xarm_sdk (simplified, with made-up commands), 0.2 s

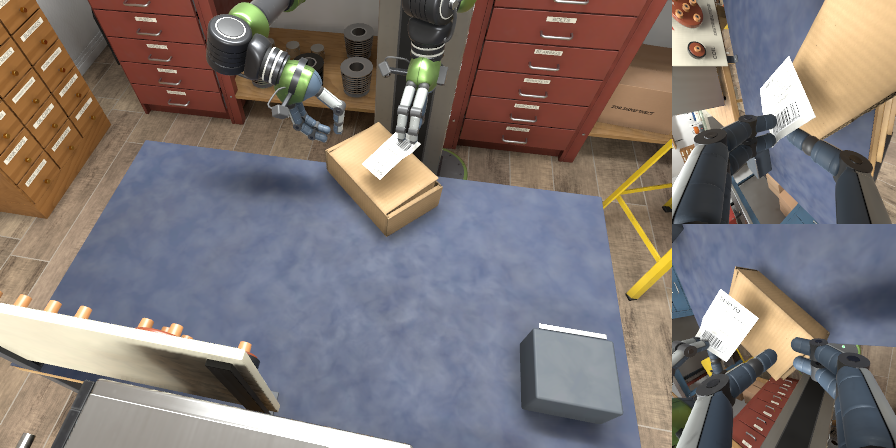R 475 -104 151, 0 50 -87, -1 -87 -50, 16, tips 0 -16 144, 12 16 145, -12 17 145. L 463 49 155, 74 -3 -67, -66 14 -74, 10, tips 0 11 139, 12 -16 143, -12 -16 143. Base. Camera 1080 101 764, -53 -18 -83, -27 96 -4
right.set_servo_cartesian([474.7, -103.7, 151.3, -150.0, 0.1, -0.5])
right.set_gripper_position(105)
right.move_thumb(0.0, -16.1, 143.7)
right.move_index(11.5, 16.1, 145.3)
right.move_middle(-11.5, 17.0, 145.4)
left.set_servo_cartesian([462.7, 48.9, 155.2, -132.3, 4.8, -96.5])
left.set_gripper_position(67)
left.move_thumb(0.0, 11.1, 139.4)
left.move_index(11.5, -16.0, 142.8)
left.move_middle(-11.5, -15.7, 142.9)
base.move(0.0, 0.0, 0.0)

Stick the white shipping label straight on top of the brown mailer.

right.set_servo_cartesian([465.4, -91.8, 135.7, -149.9, 0.0, -0.5])
right.set_gripper_position(5)
right.move_thumb(0.0, -4.1, 139.7)
right.move_index(11.5, 7.1, 142.3)
right.move_middle(-11.5, 7.0, 142.4)
left.set_servo_cartesian([460.0, 47.9, 151.8, -131.7, 4.7, -107.9])
left.set_gripper_position(227)
left.move_thumb(0.0, 29.1, 147.4)
left.move_index(11.5, -23.1, 147.1)
left.move_middle(-11.5, -22.6, 146.9)
base.move(0.0, -0.1, 0.0)
